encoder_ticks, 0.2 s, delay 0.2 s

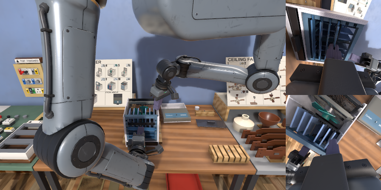R joints -2 16 -43 112 -45 -84 70, 305 -24 205, 24 9 -97, 36 -93 0, 0. L joints -19 17 -56 66 45 43 116, 262 77 124, 90 -44 0, 0 -1 100, 3. Torso joints 682. Base. Camera -309 277 608, 84 -32 -44, -36 -93 -3
2027,2235,1563,3322,1533,1097,2841,0,1830,2244,1415,2794,2557,2541,3372,3,682,0,0,2048

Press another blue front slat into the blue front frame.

2037,2248,1546,3314,1543,1112,2851,0,1830,2226,1427,2790,2562,2533,3367,0,681,0,0,2048
